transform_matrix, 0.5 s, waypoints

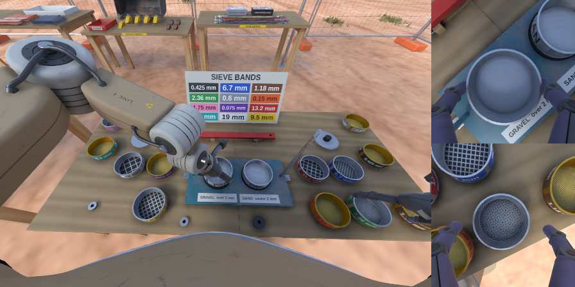R 211 -513 76, 23 -14 -96, -50 -87 1, 120, tips 0 -69 146, 0 68 147. L 330 -3 70, 31 -26 -91, -65 -76 0, 100, tips 0 60 146, 0 -57 147. Base. Camera 96 -2 544, 60 1 -80, 2 -100 0
right matrix: 0.837 -0.496 0.232 0.211 -0.475 -0.869 -0.141 -0.513 0.271 0.008 -0.962 0.076; gripper: 0.120; thumb: 0.000 -0.069 0.146; index: 0.000 0.068 0.147
left matrix: 0.694 -0.650 0.309 0.330 -0.595 -0.760 -0.262 -0.003 0.405 -0.001 -0.914 0.070; gripper: 0.100; thumb: 0.000 0.060 0.146; index: 0.000 -0.057 0.147
base: 0.000 0.000 0.000

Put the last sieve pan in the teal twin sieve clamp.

right matrix: 0.837 -0.496 0.232 0.214 -0.475 -0.869 -0.141 -0.513 0.271 0.008 -0.963 0.038; thumb: 0.000 -0.070 0.146; index: 0.000 0.069 0.147
left matrix: 0.694 -0.650 0.309 0.333 -0.594 -0.760 -0.262 -0.001 0.405 -0.001 -0.914 0.055; gripper: 0.086; thumb: 0.000 0.038 0.147; index: 0.000 -0.027 0.146
